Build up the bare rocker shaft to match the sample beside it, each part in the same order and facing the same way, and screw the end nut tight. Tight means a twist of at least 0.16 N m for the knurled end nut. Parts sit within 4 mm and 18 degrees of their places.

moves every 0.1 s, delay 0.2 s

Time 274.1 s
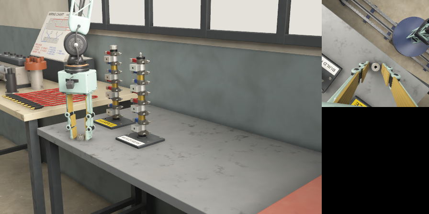C515 R422620610500600500405500530051e435418613

R500500500500500500474
hold
hold
hold
hold
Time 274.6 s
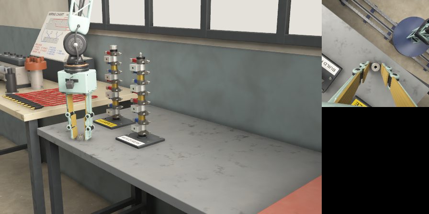C515 R421620610500600500405500530039e435418613

hold
R500499500500500500490
R500494500
R500486500
R500476500
R501467500500499501500
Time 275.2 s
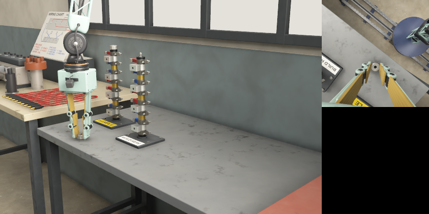C515 R422617610501600500405501530032e433415613

R502458500500493501500
R504451499500486501500
R506451499500481501500
R509454499500478500500
R512455500500476501500
